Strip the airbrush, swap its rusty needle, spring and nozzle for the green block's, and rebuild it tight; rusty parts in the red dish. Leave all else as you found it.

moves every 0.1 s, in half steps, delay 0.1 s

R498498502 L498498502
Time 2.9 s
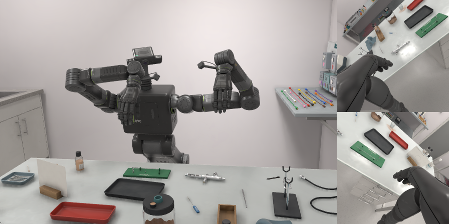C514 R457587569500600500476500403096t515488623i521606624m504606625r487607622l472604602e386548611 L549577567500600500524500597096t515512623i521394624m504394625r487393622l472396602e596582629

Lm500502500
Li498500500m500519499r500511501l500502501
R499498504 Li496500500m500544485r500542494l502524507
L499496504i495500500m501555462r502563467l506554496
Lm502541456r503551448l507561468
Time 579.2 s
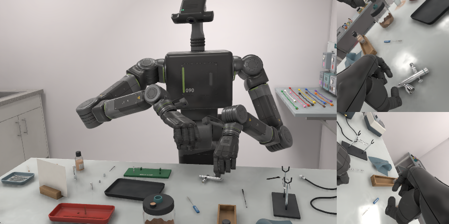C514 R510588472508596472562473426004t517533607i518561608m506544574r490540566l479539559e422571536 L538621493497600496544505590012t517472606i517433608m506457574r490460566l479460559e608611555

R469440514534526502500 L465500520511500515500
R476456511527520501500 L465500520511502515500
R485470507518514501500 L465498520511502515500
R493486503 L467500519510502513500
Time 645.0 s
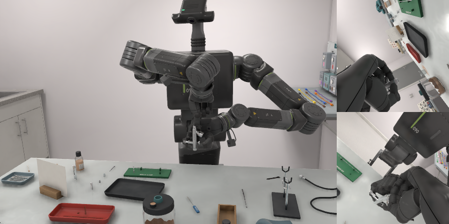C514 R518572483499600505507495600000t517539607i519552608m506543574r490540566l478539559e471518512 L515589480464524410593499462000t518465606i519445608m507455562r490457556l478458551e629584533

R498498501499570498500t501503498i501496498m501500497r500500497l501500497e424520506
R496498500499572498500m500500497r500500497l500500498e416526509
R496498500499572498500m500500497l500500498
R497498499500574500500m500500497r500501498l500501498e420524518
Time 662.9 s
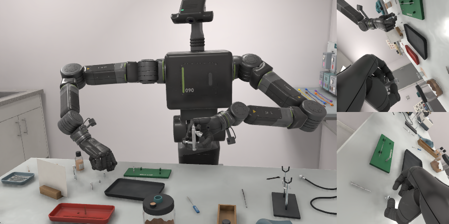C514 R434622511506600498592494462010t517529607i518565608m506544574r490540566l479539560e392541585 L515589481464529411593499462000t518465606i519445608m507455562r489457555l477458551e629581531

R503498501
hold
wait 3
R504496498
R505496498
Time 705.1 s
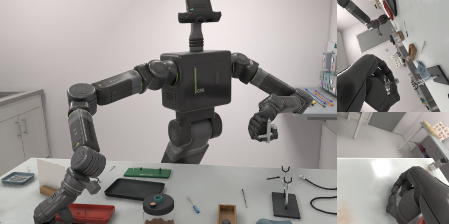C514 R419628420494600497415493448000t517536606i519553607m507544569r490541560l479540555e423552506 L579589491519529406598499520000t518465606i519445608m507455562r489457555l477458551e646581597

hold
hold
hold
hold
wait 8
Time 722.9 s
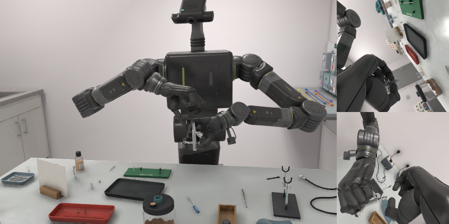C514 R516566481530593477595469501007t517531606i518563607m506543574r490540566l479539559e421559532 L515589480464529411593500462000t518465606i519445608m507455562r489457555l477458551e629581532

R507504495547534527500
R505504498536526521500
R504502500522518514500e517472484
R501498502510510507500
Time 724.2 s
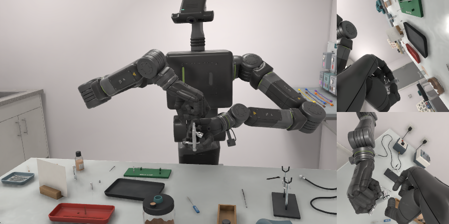C514 R516568480508600505599492491007t517531606i518563607m506543574r490540566l479539559e431549521 L515589480464525410593500462000t518465606i519445608m507455562r489457555l477458551e629583533

R504502505493396499500
R505504507493394499500 L501496502498500501500
R505506507496396500500e590456467
R502506505496406502500e576434475
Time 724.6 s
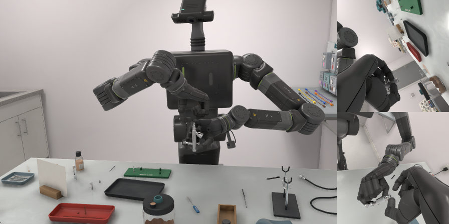C514 R517569481506600506581492559007t517531606i518563607m506543574r490540566l479539559e448549513 L515589479463522410593500462000t518465606i519445608m507455562r489457555l477458551e629585534

R500504504497420499500e564434482 L500498504
R500508504497428499500e560436491 Le500500500
R500510504498430501500e562418497
R500510504498432501500e567406503
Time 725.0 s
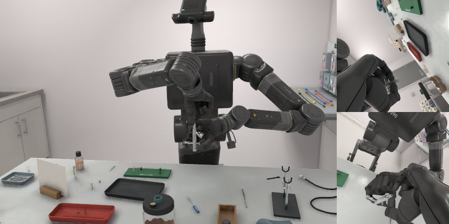C514 R517571481502600506533493594007t517531606i518563607m506543574r490540566l479539559e462536510 L515589479463522410593500462000t518465606i519445608m507455562r489457555l477458551e629585534

R497506503500442500500e563418509
R496506502500454500500e553444511
R496504502500472500500e536472506
hold
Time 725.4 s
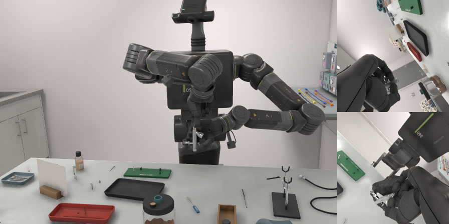C514 R517572482499600506491494599007t517531606i518563607m506543574r490540566l479539559e474519511 L515589479463522410593500462000t518465606i519445608m507455562r489457555l477458551e629585534

hold
hold
hold
hold
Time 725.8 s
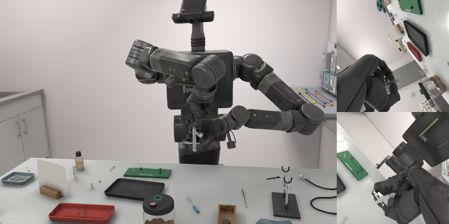C514 R517573482499600506486493599007t517531606i518563607m506543574r490540566l479539559e476518511 L515589479463522410593500462000t518465606i519445608m507455562r489457555l477458551e629585534

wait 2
R498500505500498500500 L496498502
hold
R497498503 L497496503
hold
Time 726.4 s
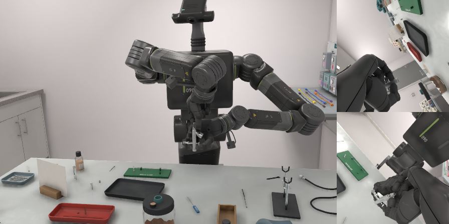C514 R517573482499600506485493599007t517531606i518563607m506543574r490540566l479539559e476518511 L515589479463522410593500462000t518465606i519445608m507455562r489457555l477458551e628585534

hold
R499496503498502501500t500503500i500498500
R501496502t500505500i500495500
hold
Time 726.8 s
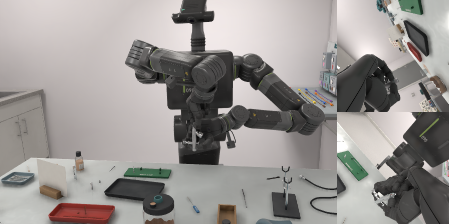C514 R517573482498600506486494599007t517531606i518563607m506543574r490540566l479539559e476518511 L515589479463522410593500462000t518465606i519445608m507455562r489457555l477458551e628585534

Ri500495500
R497498503500502500500i500495500
R497498503500504500500t500501500i500495500
R499498503500506500500t501502500i501495500
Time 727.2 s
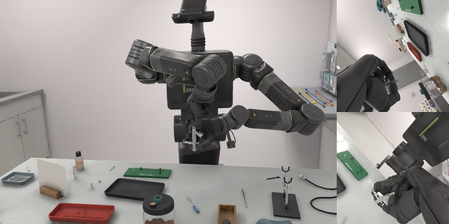C514 R517573482498600506487494599000t517536606i518557608m506543574r490540566l479539559e476518511 L515589479463522410593500462000t518465606i519445608m507455562r489457555l477458551e628585534

R499498503500510500500t500499499i500499499
R499498503498522501500t501501498i501498498m500500498r500501498l500500498
R498498501497534499500i500499498m500500497r500500497
R498498501499552498500t500503499i500497499m500500497r500500497l500500497
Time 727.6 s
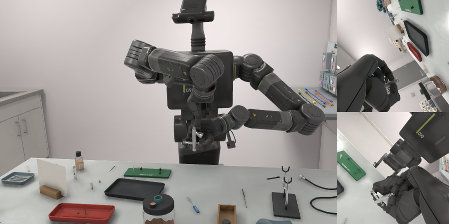C514 R517573482498600506495494600000t517535606i519555608m506543574r490540566l479539559e474518511 L515589479463522410593500462000t518465606i519445608m507455562r489457555l477458551e628585534

R496498502499564498500t500502500i500498500m500500497r500500497e436518498
R496498502500572500500m500500497l500501498e420528502
R496498500499574498500r500501498 L496498502
R498498501499572498500t500503499i500498499m500500498e417522515
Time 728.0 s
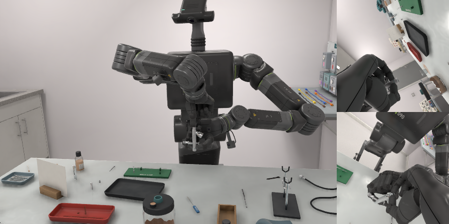C514 R517573481501600505543495590000t517536606i519554608m506544569r490540562l478540556e457521512 L515589479463522410593500462000t518465606i519445608m507455562r489457555l477458551e628585534

R498498501499574498500i500497499r500501499l501500499
R498498501500572500500
R498498501500572500500t501502499
R498498501500574500500e435478535
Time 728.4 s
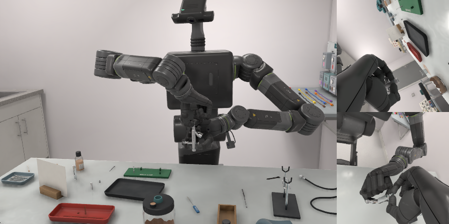C514 R517573481503600503578495562000t517536606i519554608m506544568r490541561l479540555e445523516 L514589479463522410593500462000t518465606i519445608m507455562r489457555l477458551e628585534

R496498502497572499500
R498498501497572499500
R499498503499572498500e461456539
R498498501499574498500
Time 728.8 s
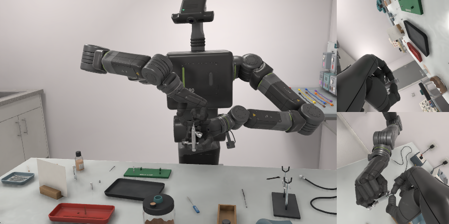C514 R517573481504600500599496515000t518536606i519554608m507544568r490541560l479540555e432518523 L514589479463522410593500462000t518465606i519445608m507455562r489457555l477458551e628585534

R499498503499574498500
R501498502498572501500e515408539
R501498502498570501500
R502498504500556500500
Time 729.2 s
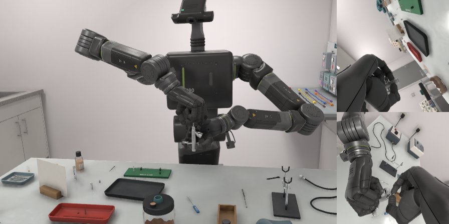C514 R516573480504600498593495463000t518536606i519554608m507544568r490541560l479540555e430503531 L514589479463522410593500462000t518465606i519445608m507455562r489457555l477458551e628585534

R502498504499542498500
R501498502500534500500e581418530
R498498501500534500500e580430528
R499498503500534500500e555456520
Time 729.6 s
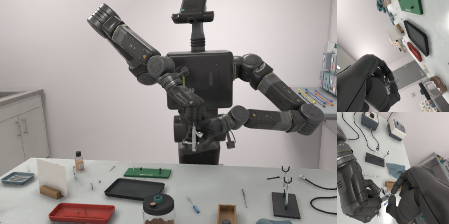C514 R516573481503600496575495435000t518536606i519554608m507544568r490541560l479540555e444484538 L514589479463522410593500462000t518465606i519445608m507455562r489457555l477458551e628585534

R500498504500534500500e536476512
R497498503500534500500e526484508 L499498503
R498498501500534500500e509496500
R499498503500540500500e493512488
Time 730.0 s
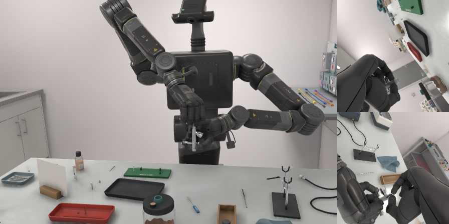C514 R516573481502600495558495419000t518536606i519554608m507544568r490541560l479540555e453477542 L514589479463522410593500462000t518465606i519445608m507455562r489457555l477458551e628585534

R499498503497554499500e485524476
R499498503497566499500e494530467
R499498503499574498500e509534461
R500498504500574500500e527530462
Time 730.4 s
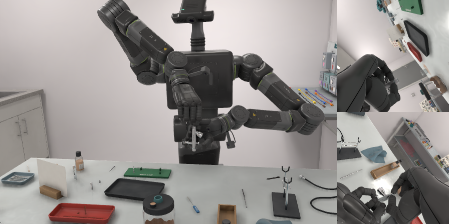C514 R515572481500600494525494403000t518536606i519554608m507544568r490541560l479540555e451481537 L514589479463522410593500462000t518465606i519445608m507455562r489457555l477458551e628585534

R502498504500574500500e546520466
R502498504500568500500e546524465
R501498506500558500500e531534462
R500500504500544500500e518536466
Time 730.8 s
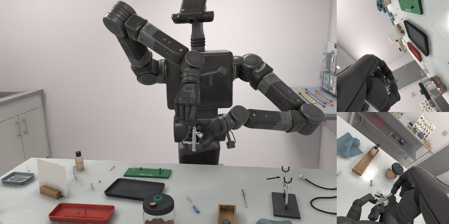C514 R515572481498600494474494404000t518536606i519553608m507544568r490541560l479540555e458486530 L515589479463522410593500462000t518465606i519445608m507455562r489457555l477458551e628585534

R499500503500524500500
hold
hold
R497498503501498502500t500502500e493510494
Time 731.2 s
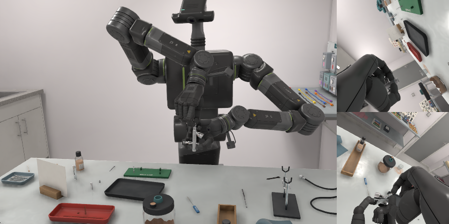C514 R515573481497600494455494411000t518536606i519553608m507544568r490541560l479540555e460491526 L515589479463522410593500462000t519465606i519445608m507455562r489457555l477458551e628585534

R498500501501494502500t500501500i500499499e483518490
R498500501500482500500t500499500i500501500e467524490
R498500501500466500500
R498500501500442500500t500498500i500502500
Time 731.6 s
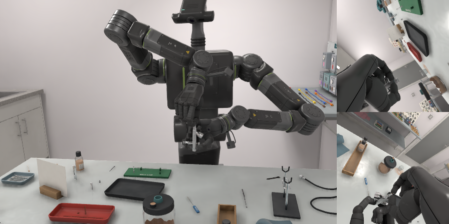C514 R515573481497600494463494407000t517535606i519554608m507544568r490541560l479540555e454495525 L515589479463522410593500462000t519465606i519445608m507455562r489457555l477458551e628585534

R498498501500422500500t500497501i499502500
R498498501502406499500t500495500i499504500e403528528
R498498501502400499500t500495501i499508500m500500502r500500502l500500502
R500498500499408498500t500498500m500501503
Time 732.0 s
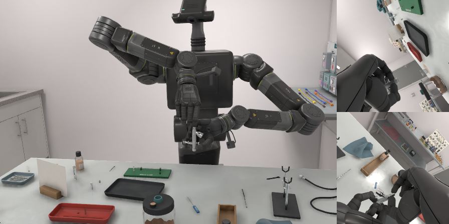C514 R516573481499600494511495401003t517532607i518557608m507544568r490541560l479540555e441498528 L514589479463522410593500462000t518465606i519445608m507455562r489457555l477458551e628585534

R500498500499420498500t500501500m500501504e447526519
R502498499502426499500m500500502r500500502l500500502
R502496499500428500500m500500502
R504496500499430498500m500500502r500500502l500500502e467574489
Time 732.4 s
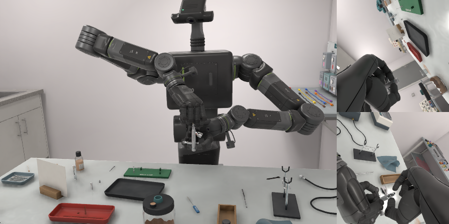C514 R516573481502600496565495424008t517531607i518564608m507544571r490541563l479540557e429504532 L514589479463522410593500462000t518465606i519445608m507455562r489457555l477458551e628585534

R503498501500432500500r500500502e474602476
R501500502500424500500m500500502e490620467
R501498502500416500500r500499501l500499501e513614461
R501498502500408500500
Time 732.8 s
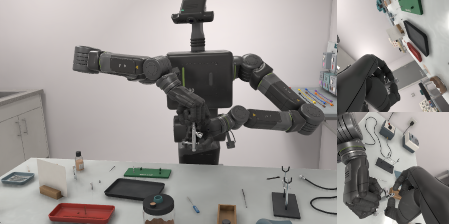C514 R516573480504600498594495466008t517531606i518564608m507544573r490541565l478540559e424523527 L514589479463522410593500462000t518465606i519445608m507455562r489457555l477458551e628585534

R503498503500400500500
R506498504500394500500
R507498506500392500500e598510450 Le499500498
R505498507501390502500e609492454
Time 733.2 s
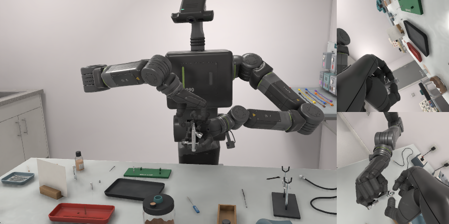C514 R516573480505600502594495533008t517531606i518564608m507544574r490540566l478539560e435536518 L514589479463522410593500462000t518465606i519445608m507455562r489457555l477458551e628585534

R502498505499390503500e614484461
R502498505499400503500
R500496504499414503500e591476484
R500496504499426503500e577458492
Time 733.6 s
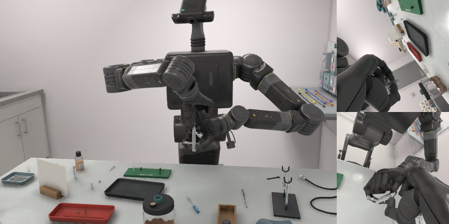C514 R517573481503600505546494589008t517531606i518564608m507544574r490540566l478539560e457535510 L514589479463522410593500462000t518465606i519445608m507455562r489457555l477458551e628585534

R497496503499432503500e572430501
R498498505498436501500e569416509
R496498502498452501500e556432512
R498498501498474501500
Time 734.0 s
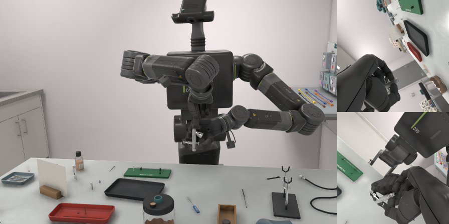C514 R517573482499600506497494600008t517531606i518564608m507544574r490540566l478539560e472522510 L515589479463522410593500462000t518465606i519445608m507455562r489457555l477458551e628585534

R498498501500492500500
hold
hold
R497498503
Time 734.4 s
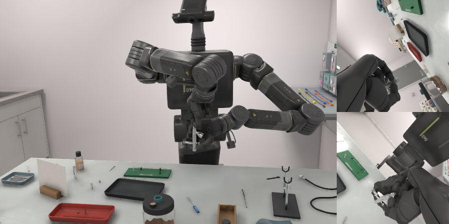C514 R517573482498600506486494599008t517531606i518564608m507544574r490540566l478539560e476518511 L515589479463522410593500462000t518465606i519445608m507455562r489457555l477458551e628585534

hold
Rt500505500i501494500
R500498504499500503500
Re508492503
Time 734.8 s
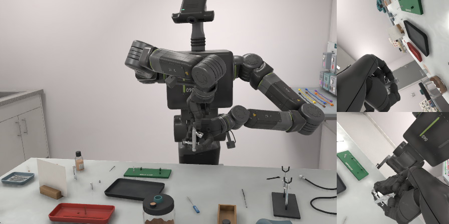C514 R517573482498600506486494599006t517532606i518563608m507544574r490540566l478539560e475518511 L515589479463522410593500462000t518465606i519445608m507455562r489457555l477458551e628585534

Ri500494500
Ri500494500
R499496503500502500500t500501500
R499496503500506500500t500499499i500499498
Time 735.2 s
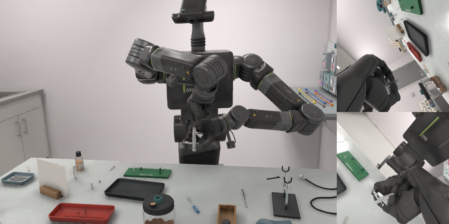C514 R517573482497600505486494599000t517536607i519555609m507544574r490540566l478539560e476517512 L515589479463522410593500462000t518465606i519445608m507455562r489457555l477458551e628585534

R498498501500508500500t501501498i501498497m500500497r500500498l501500498
R498500501500514500500r500500497
R499498503500526500500t500503499i500497500m500500497l501500497
R499498503498542501500m500500497r500500497
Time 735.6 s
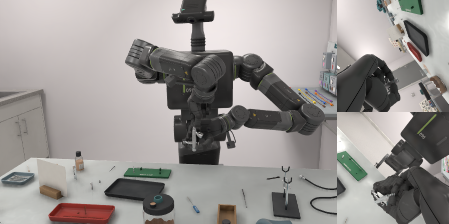C514 R517573482497600506492494600000t518535606i519554607m507544572r490540564l479539558e475518511 L515589479463522410593500462000t518465606i519445608m507455562r489457555l477458551e628585534

R496498502498558501500m500500497l500501498e444510501
R496498502497568499500m500500497r500501498l500501498e426520500
R496498500499572498500t501503499e415530505
R496498500497574499500i501498498r499501499
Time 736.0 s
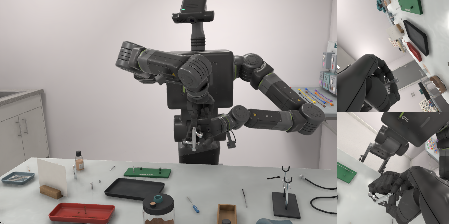C514 R517573482499600505530495595000t517535606i519554608m507544569r490540561l479540555e465519512 L515589479463522410593500462000t518465606i519445608m507455562r489457555l477458551e628585534

R498500501497574499500e419518514
R498498501497572499500
R498498501499572498500
R498498501499572498500
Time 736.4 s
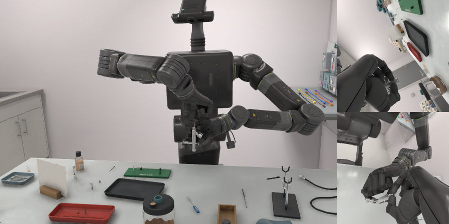C514 R517573481501600503574497568000t518536606i519554608m507544568r490541560l479540555e448523515 L514589479463522410593500462000t518465606i519445608m507455562r489457555l477458551e628585534

R498498501497572499500e437480535
R496498502497574499500
R497498503497572499500e452458541
R499498503497572499500
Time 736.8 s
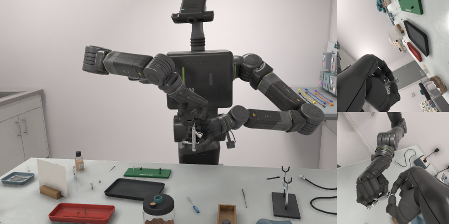C514 R517573481503600501598497522000t518536606i519554608m507544568r490541560l479540555e434519522 L514589479463522410593500462000t518465606i519445608m507455562r489457555l477458551e628585534

R500498500497574499500
R500498500499572498500e499424538
R501498502500574500500
R502498504498566501500
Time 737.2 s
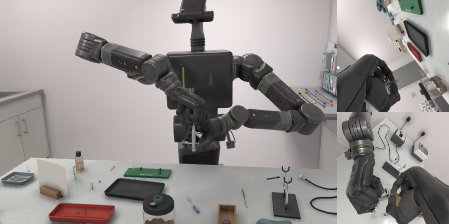C514 R516573480503600498595496470000t518536606i519554608m507544568r490541560l479540555e430506530 L514589479463522410593500462000t518465606i519445608m507455562r489457555l477458551e628585534

R502498504497552499500
R500498504499542498500e584404537
R499498503500540500500e590418535
R496498502498538501500e570444526
